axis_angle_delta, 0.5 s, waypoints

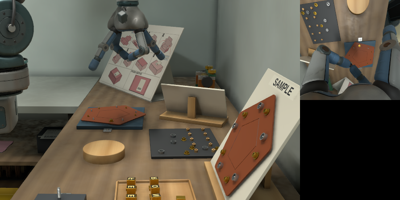R 478 -26 188, 1 0 -100, -24 97 0, 5, tips 0 -12 128, 116 0 145, 0 12 128, -120 0 142. Base. Camera 81 -976 358, 42 87 -26, 90 -44 0

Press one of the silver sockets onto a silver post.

position: -1.2 3.0 -8.6; rotation: 0.11 0.08 0.99 3.1; gripper: 0.4; thumb: 0.0 0.1 0.0; index: 0.0 0.0 0.0; middle: 0.0 -0.1 -0.1; ring: 0.0 0.0 0.0
base: 0.0 0.0 0.0
